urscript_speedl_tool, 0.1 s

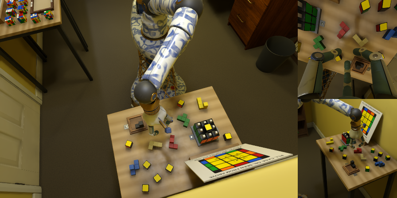R -13 757 267, 14 98 -11, -99 13 -9, 35, tips 0 -25 147, 22 13 146, -22 13 146. Camera 879, -6 88 47, 100 7 0

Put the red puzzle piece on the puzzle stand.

speedl(in_tool([0.033, -0.021, 0.016, 0.17, 0.14, -1.10]), a=5)
rq_move(193)
set_thumb([0.000, 0.000, 0.000])
set_index([0.000, 0.000, 0.000])
set_middle([0.000, 0.000, 0.000])
